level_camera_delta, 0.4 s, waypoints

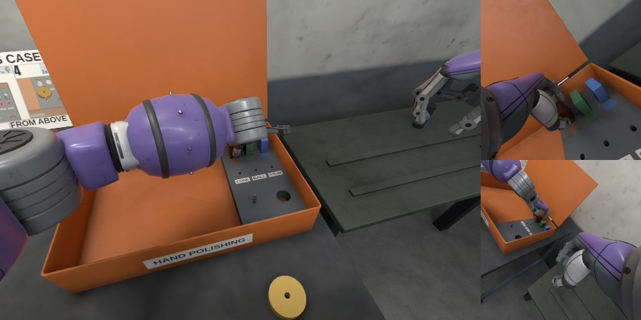R 329 209 310, 0 100 0, -65 0 76, 31, tips 15 24 125, 23 70 126, 6 69 125, -10 40 66. L -19 380 455, -9 97 21, 22 22 -95, 37, tips 15 -20 124, 25 -69 124, 6 -74 125, -10 -43 56. Base. Head -12 44. Camera 452, 0 69 72, 100 0 0

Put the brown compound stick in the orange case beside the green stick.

R500500500500500500499t500500500i500500500m500500500r500500500 L500484499500500500501t500500500i500499500m500497500r500501500 B500500500 E500500
